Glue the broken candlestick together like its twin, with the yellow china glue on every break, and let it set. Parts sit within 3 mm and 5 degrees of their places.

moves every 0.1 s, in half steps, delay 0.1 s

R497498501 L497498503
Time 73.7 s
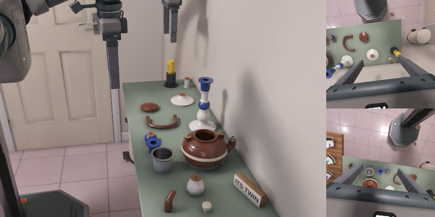C528 R465590469500600500480500598128e407502409 L507594592500600500480500598128e439535644

B501505499
B504517497
B507533495
L497500512 B510546493
B511553492
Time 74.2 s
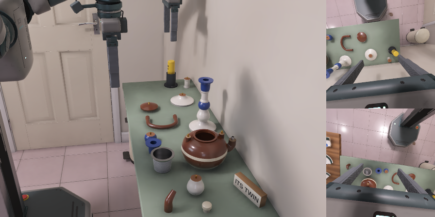C528 R464590475500600501481499598128e406502416 L507593598500600501481499598128e440535650

B511551492
B509542494
B506527496
hold
hold
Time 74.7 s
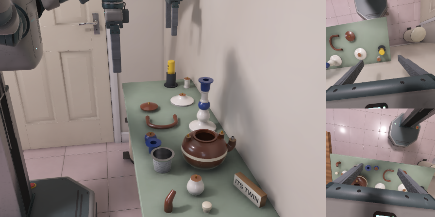C528 R463589497500600499483501599128e403503437 L509594619500600499483501599128e443535670

hold
hold
hold
hold
R497496507
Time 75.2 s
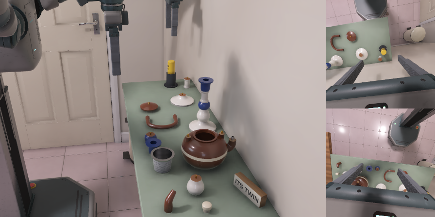C528 R463590495500600500483500599128e403503437 L509594616500600500483500599128e443535670

hold
hold
hold
hold
hold
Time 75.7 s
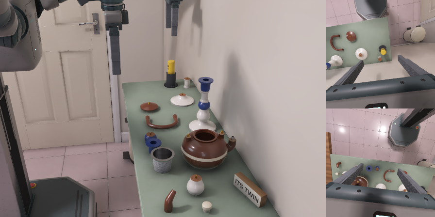C528 R463590495500600500483500599128e403503437 L509594616500600500483500599128e443535670

hold
R497498501
R497498497
R497498492501502498500
R498496490501504498500
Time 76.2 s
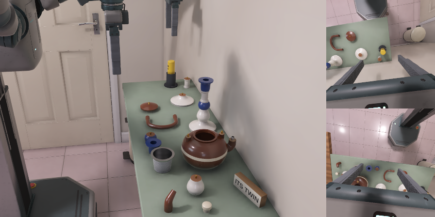C528 R463590495500600500483500599128e403503437 L509594617500600500483500599128e443535670

R498496486501506498500
R498496479501508498500e488504492
R499496473502510496500e483506488
R499496467502512496500e478508486
R499498462502514495500e476512480
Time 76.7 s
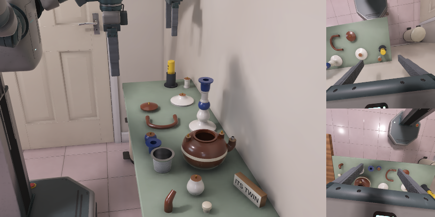C528 R463589491501600501488499599128e400504435 L509594617500600500483500599128e443535670

R499498458502516495500e474514480
R498500455502518495500e471518476
R497502453502518495500e469522475
R494504449502518495500e467528472
R495506447502520495500e465530471 L497498501
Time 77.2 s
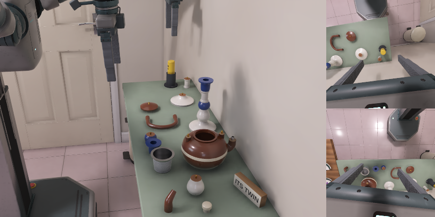C528 R463590482505600503499497600128e394507430 L509594617500600500483500599128e443535670

R493510447504522495500e464534468
R493514447506522496500e464538468
R493518447506522496500
R492522448506522496500
R492526450508522497500
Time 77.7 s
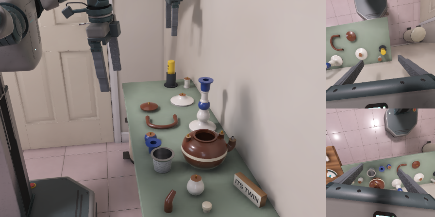C528 R462593471509599506513493599128e385515423 L509594616500600500483500599128e443535670

R493530453508520497500e470562465
R493534457510520498500e473566466
R494540464510520498500e479568469
R496544470510518498500e484572471
R499548478510518498500e490574474
